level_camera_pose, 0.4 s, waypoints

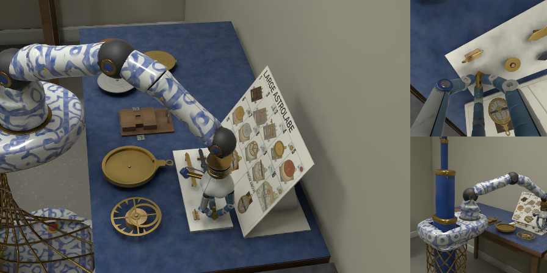R 101 1227 1061, 0 100 -1, 71 1 70, 14, tips 0 -15 147, 13 7 147, -13 7 147. Base. Camera 1266, 4 67 74, 100 -6 0
R525807515500600499571501570014t500500500i500500500m500500500 B500500500

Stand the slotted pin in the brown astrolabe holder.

R525807515500600499571501570000t500504500i496498499m504498499
